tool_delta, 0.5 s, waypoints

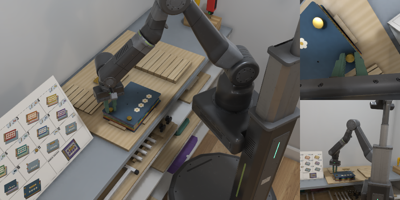R -164 1088 1079, 0 100 0, -91 0 -42, 19. Base. Camera 1961, 0 69 72, 100 1 0

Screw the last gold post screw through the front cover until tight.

R500500501500500637495 B500500500
